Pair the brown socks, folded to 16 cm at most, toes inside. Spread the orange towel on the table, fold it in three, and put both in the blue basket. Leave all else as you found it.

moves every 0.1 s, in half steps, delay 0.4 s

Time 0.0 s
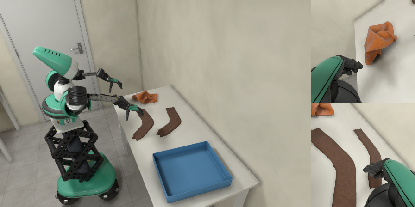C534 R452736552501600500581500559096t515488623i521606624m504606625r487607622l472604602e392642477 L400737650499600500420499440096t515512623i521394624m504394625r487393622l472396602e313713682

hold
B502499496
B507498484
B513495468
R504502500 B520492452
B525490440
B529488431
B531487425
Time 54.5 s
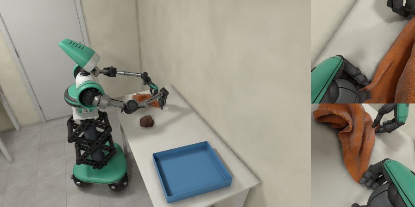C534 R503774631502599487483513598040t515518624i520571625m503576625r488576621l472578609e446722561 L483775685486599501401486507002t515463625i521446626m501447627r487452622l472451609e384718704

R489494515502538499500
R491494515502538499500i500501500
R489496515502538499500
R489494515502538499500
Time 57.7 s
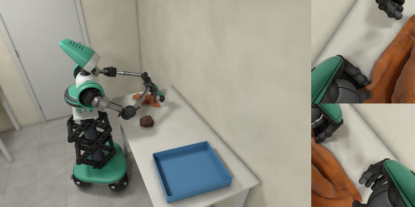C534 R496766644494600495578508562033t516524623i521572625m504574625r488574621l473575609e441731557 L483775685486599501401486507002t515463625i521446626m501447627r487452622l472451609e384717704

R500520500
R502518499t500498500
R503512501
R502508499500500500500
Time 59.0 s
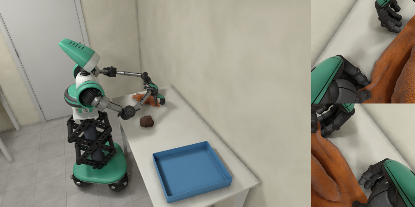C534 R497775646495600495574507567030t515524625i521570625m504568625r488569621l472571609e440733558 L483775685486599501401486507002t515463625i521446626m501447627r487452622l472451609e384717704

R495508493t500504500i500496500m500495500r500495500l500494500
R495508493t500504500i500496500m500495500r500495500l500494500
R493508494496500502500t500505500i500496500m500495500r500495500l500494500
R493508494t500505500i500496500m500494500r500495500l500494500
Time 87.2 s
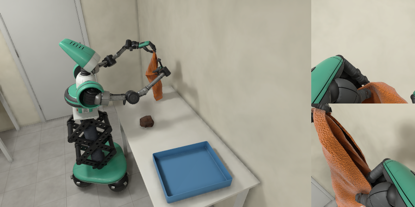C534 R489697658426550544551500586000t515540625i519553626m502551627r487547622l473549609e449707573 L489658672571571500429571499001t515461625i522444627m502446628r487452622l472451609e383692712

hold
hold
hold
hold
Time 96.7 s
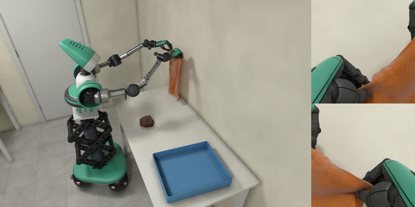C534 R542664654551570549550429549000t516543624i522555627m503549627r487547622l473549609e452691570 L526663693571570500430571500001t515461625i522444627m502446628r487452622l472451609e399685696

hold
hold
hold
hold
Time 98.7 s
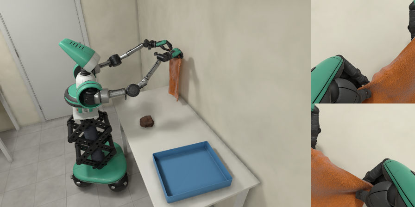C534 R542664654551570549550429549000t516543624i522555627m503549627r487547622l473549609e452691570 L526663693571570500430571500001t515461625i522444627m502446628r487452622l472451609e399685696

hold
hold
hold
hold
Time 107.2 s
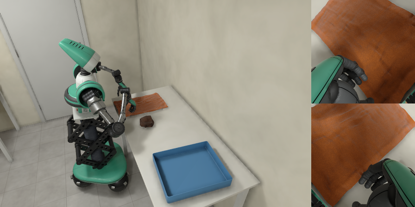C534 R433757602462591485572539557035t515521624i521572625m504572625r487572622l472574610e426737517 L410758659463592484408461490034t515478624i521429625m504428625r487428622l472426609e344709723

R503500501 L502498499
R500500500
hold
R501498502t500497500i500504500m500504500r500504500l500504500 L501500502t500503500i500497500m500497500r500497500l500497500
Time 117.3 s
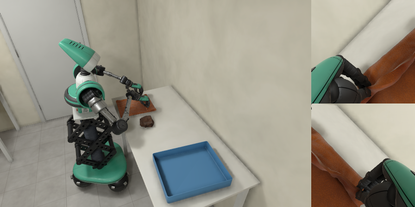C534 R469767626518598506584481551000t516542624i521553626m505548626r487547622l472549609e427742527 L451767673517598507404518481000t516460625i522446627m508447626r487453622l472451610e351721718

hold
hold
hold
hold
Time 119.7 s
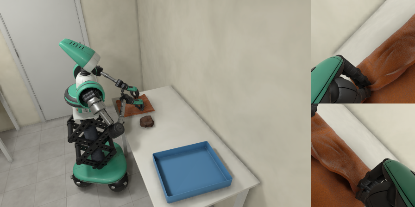C534 R457770622519598507583480551000t516542624i521553626m505548626r487547622l472549609e422743521 L442770670520598508404521481000t516460625i522446627m508447626r487453622l472451610e345721719

Rt498475501i499518500m498525500r499529501l500523500 Lt501524500i500480499m501482499r499472501l500477500
Rt499470502i499521499m500521499r501520499 Lt500527500i500479498m500482499r501481499
Rt499483501i500513499m500509498r501507498l501509499 Lt500517500i500488499m500488500l501492499
Rt500495500i500505500l501505499 Lt500505500i500497500l502495499
Lt500499501m500498501
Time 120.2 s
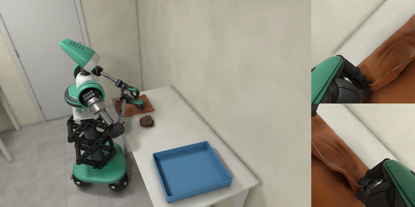C534 R457770622519598507583480551000t516543622i522558626m504556626r487557623l470560611e422743521 L442770670520598508404521481002t515459623i521442626m504442625r487443623l470441611e345721719

hold
Rt500501500i500499500
R497500499 L497500499499500503500
R495500498499500503500 L495500498
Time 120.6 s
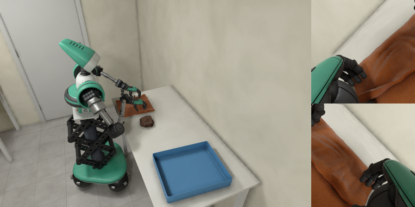C534 R457770622519598507583480551045t515516624i521577625m504576625r487577622l472577609e422743521 L442771670520598508404521481045t515484624i521423625m504424625r488424622l471424610e345721719

R490500496498500505500 L490498497499500507500
R485498495496502510500 L485498495496500512500
R478498494493502514500 L479496491493502516500
R473498492492502518500 L474496489492502518500
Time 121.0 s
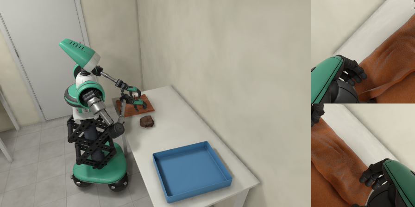C534 R457770622519598507583480551043t515518624i521576626m504576625r487577622l472578609e422743521 L442771670519598508404520481043t515482625i521424625m504424626r488424622l473422609e345721719

R472496490492502518500 L469496489493502520500
R471496488492502518500 L469496489493502520500
R475488491492502518500 L475488491495502519500
R479478491492500516500 L480474493494500517500
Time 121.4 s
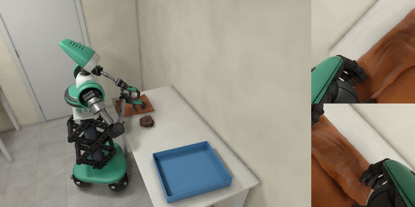C534 R454770621512599504585487551043t515518624i521576626m504576625r487577622l472578609e422743522 L439770669512599505403513481043t515482625i521424625m504424626r488424622l473422609e346720720

R490464497494500511500 L490464496496500512500
R504458500499500503500 L499458503
R517460506503500497500 L510462509500500496500
R528470510505500491500 L517472515502500488500
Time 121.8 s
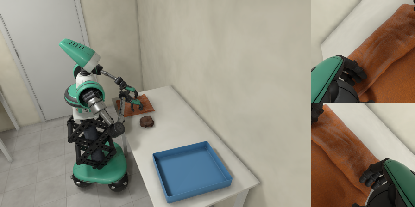C534 R448769619500600499587501550043t515518624i521576626m504576625r487577622l472578609e422744524 L432769666499600501402499482043t515482625i521424625m504424626r488424622l473422609e346718720

R529484512506500489500 L519484516501500487500
R523494510506500489500 L519494514502500488500
R515500505505500491500 L512498508501500493500
R507500501 L504500505
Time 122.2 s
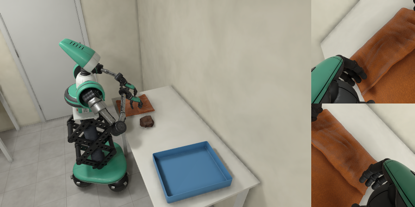C534 R448762619496600498586504550043t515518624i521576626m504576625r487577622l472578609e425743527 L432762667495600499402495482043t515482625i521424625m504424626r488424622l473422609e347715721

L501500502
R500500500
hold
hold
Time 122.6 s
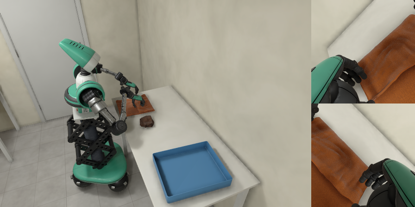C534 R453760621503600501586497550043t515518624i521576626m504576625r487577622l472578609e426743527 L435760669502600500402502482043t515482625i521424625m504424626r488424622l473422609e346714722

hold
B496500500
B486500500
B470500500
L492494497501500497500 B455500500
B443500500
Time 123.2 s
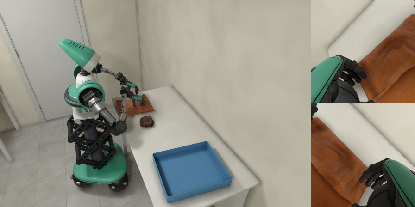C534 R453760621503600502586496550043t515518624i521576626m504576625r487577622l472578609e426742527 L436760669502600500402502482043t515482625i521424625m504424626r488424622l473422609e345714722

B438500500
B438500500
B444500500
B454500500
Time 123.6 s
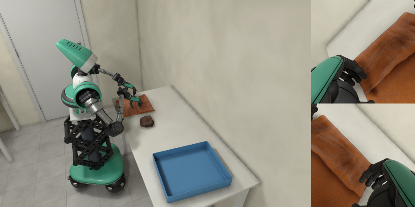C534 R445761617503600502586497550043t515518624i521576626m504576625r487577622l472578609e417743523 L427761666502600500402502482043t515482625i521424625m504424626r488424622l473422609e336714718

B468500500
B484500500
hold
hold
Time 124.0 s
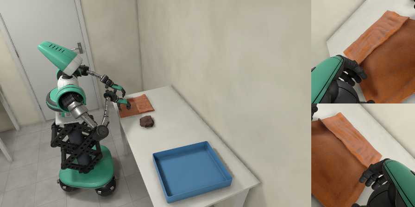C534 R421760608504600502586496550043t515518624i521576626m504576625r487577622l472578609e394742514 L403760656503600501402503482043t515482625i521424625m504424626r488424622l473422609e313714709

hold
hold
hold
hold
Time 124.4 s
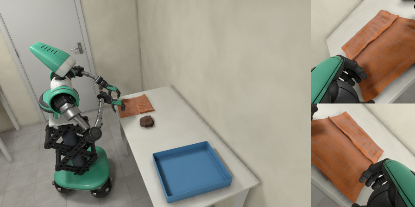C534 R412760604504600502586496550043t515518624i521576626m504576625r487577622l472578609e386742511 L395760653504600501402504482043t515482625i521424625m504424626r488424622l473422609e305714706

hold
hold
hold
hold
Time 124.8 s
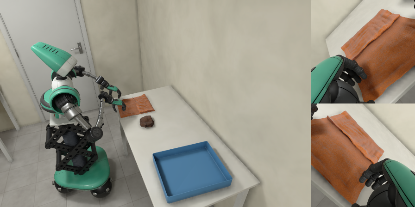C534 R413760605504600502586496550043t515518624i521576626m504576625r487577622l472578609e386742511 L395760653503600501402503482043t515482625i521424625m504424626r488424622l473422609e305714706

R507518508 L506518510
R518538517 L515540520
R521556520 L519558525500498500500
R519558516500498500500 L515560520
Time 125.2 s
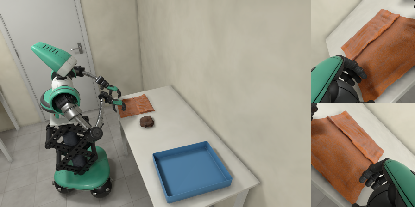C534 R413760605503600502586496550043t515518624i521576626m504576625r487577622l472578609e386743511 L396760653503600500402503482043t515482625i521424625m504424626r488424622l473422609e305714706

R509550507 L507550512
R503534501 L502536504
R499524498 L499524498
R500518500 L500518500
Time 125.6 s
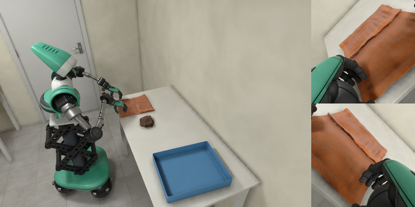C534 R416766607503600502586496550043t515518624i521576626m504576625r487577622l472578609e385744512 L398767656503600500402503482043t515482625i521424625m504424626r488424622l473422609e305716705

L500512500
R500508500m500500501
hold
Rm501499501
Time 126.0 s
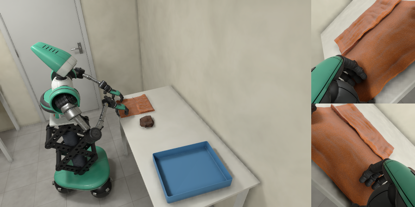C534 R417775608503600502586496551043t515518624i521576626m504576625r487577622l472578609e383745511 L399775658503600501402503482043t515482625i521424625m504424626r488424622l473422609e304719704

Lm500501500
R503506501t500505500i500494500m500495500r500495500l500494500 L501508502t500494500i500505500m500505500r500505500l500505500
R505506502m500495500 L503508501
R505506502500500500500i500494500m500495500r500495500l500495500 L505506502i500505500m500505500r500505500l500505500
R505506502t500504500i500494500m500495500r500495500l500495500 L507506501501500497500t500494500i500505500m500505500r500505500l500505500
R505506502t500504500i500494500m500495500r500495500l500495500 L508506503t500494500i500505500m500505500r500505500l500505500
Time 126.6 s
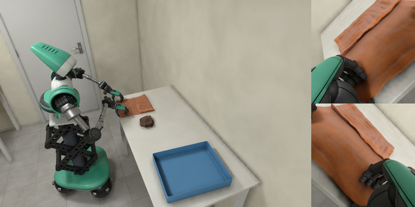C534 R417775608504600502586496551043t515518624i521576626m504576625r487577622l472578609e383745511 L399775658504600501402504482043t515482625i521424625m504424625r488424622l473422609e304719704

R508506503500500500500t500505500i500493500m500495500r500495500l500495500 L505506502t500494499i500505500m500505500r500505500l500505500
R508506503t500505500i500493499m500495500r500495500l500495500 L508506503t500493499i500505500m500505500r500505500l500505500
R506506504499500498500t500505500i500493499m500495500r500495500l501495500 L508504503501500497500t500493500i500505500m500505500r500505500l500505500
R506506504t500505500i500493500m500496501r500495500l501495500 L508504503i500505500m500505500r500505500l500505500
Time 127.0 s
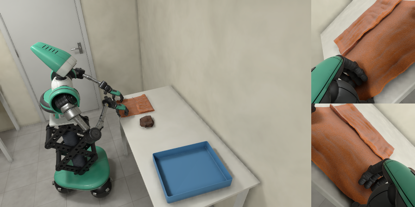C534 R418775609504600502586495551034t515521624i521570626m504570625r487571622l472572609e383745511 L400775658504600501402504482034t515479625i521430625m504430625r488430622l473428609e305719704

R505506502502500499500t500506500i500495500m500496500r500495500l500495500 L505504502t500496500i500505500m500504500r500505500l500505500
R506506504502500499500t500506500i500494500m500495500r500495500l500495500 L508506503t500494499i500505500m500505500r500505500l500505500
R506506504t500506500i500493500m500495500r500494500l500495500 L508506503499498498500t500493499i500505500m500505500r500505500l500505500
R506506504t500507499m500495500r500494500l500495500 L508506503i500505500m500504500r500505500l500505500
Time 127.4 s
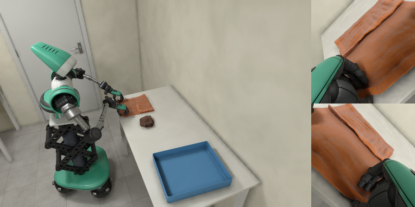C534 R419775609505600503586495551023t515525625i521562625m504563625r487564622l472565609e383745512 L401775658505600501402505482021t515473624i521436625m504437625r488437622l472435609e305720703

R505506502499500498500t500507499i500493499m500495500r500494500l500495500 L505504502t500496500i500505500m500504500r500505500l500505500
R505506502t500507499i500493498m500495500r500494500l500495500 L505504502502500499500t500495500i500505500m500504500r500505500l500505500
R506506504m500495500r501494500l500495500 L507506501i500505500m500504501r500505500l500506500
R505506502500500500500t500502500m500495500r501495500l500495500 Lt500493499i500506499m500505500r500505500l500505500
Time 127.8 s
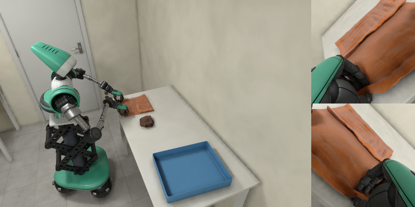C534 R420775610506600504586493551011t515530625i521556626m504558625r487558622l472559609e383745512 L402775658506600501402506482010t515468624i521443625m504443625r488443622l472441609e306720703

Rt500502499m500494500 L503508503500500500500t500497499i500507498m500505500r500504500
Rt500512497i499496499m500497499 Lt501495499i500504499
R502508499t502530489i498487495m501493496 Lt502478493i499511496m500505497
Rt505544478i497479489m501489493 Lt505461483i498519491m501509494
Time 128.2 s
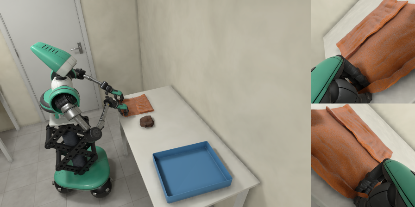C534 R421775611507600504586492551004t515532625i521550625m504553626r487550622l472553609e383745513 L404775659508600502402508481005t515467625i521447626m504447626r488449622l472447609e306721703

Rt506548472i498475486m501487492 Lt507451472i497526486m501513492
Lt507452472
Rt505546473
Ri497474486
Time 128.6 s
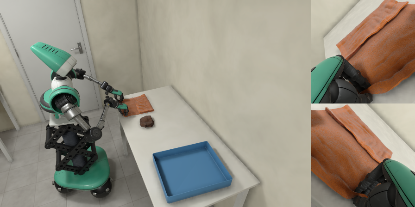C534 R422775611507600504586492551002t516533625i521550625m504551626r488547622l472549609e383745513 L404775659508600501402508482004t515468625i521450626m504449626r488452622l472451609e307721703

R500504500 L501504502
R505496502499500503500 L503496503499500503500
R510482504m499487493 L510484504500500504500
R522462506498500505500 L521464509499500507500
